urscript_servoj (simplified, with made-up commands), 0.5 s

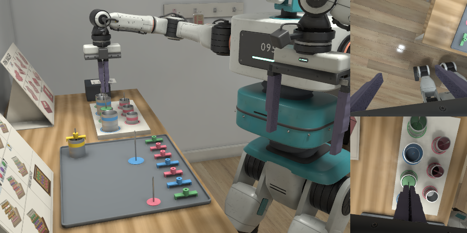R joints 92 103 -82 93 -90 100 -76, 287 -622 946, 0 -1 -100, -91 41 0, 2. L joints 110 58 -81 117 -68 108 -116, 362 247 1056, 0 0 -100, 0 -100 0, 128. Torso joints 327. Base. Camera 991 607 1351, -61 -71 -35, -76 65 -1
right: servoj([1.6076, 1.7968, -1.4329, 1.6174, -1.5766, 1.7440, -1.3274])
right: rq_move(250)
left: servoj([1.9175, 1.0084, -1.4103, 2.0445, -1.1845, 1.8792, -2.0298])
left: rq_move(0)
set_torso([0.327])
set_base([0.000, 0.000, 0.0000])

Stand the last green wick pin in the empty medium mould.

right: servoj([1.5399, 1.8125, -1.5309, 1.6322, -1.5676, 1.5790, -1.3262])
right: rq_move(254)
